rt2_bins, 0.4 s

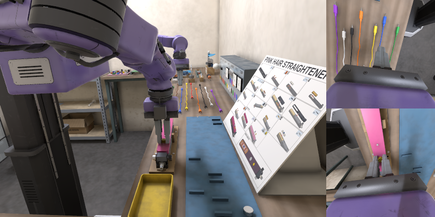R 356 -96 64, -1 0 -100, 100 -2 -1, 13. L 403 414 121, -1 -34 -94, -100 2 0, 0. Base. Camera 423 -661 348, -10 94 -32, 99 9 -7

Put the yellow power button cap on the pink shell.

0 128 128 127 128 128 128 219 128 128 128 128 128 128 255 128 128 128
